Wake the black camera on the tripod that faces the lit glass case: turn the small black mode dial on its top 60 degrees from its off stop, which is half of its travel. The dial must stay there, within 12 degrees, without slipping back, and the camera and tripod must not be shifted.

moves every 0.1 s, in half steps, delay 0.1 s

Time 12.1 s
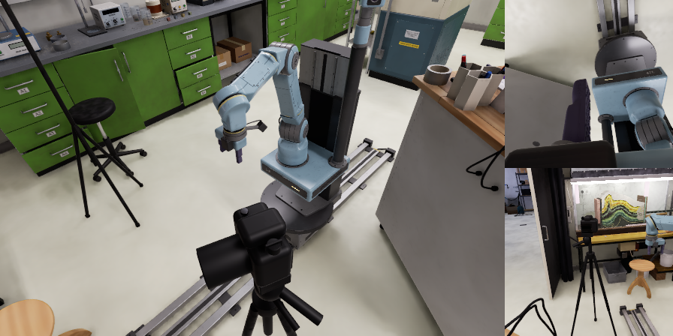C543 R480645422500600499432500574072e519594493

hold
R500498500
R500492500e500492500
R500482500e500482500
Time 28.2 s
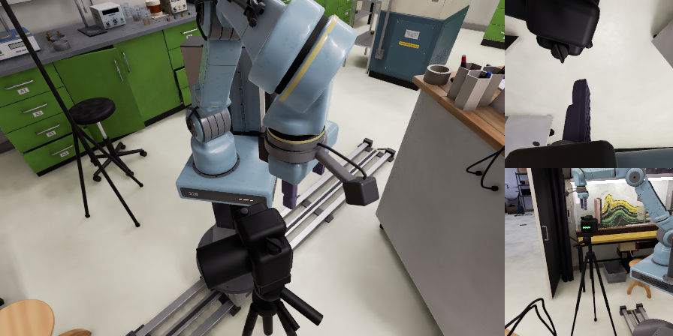C543 R508575317500600500562500579072e486532395

done
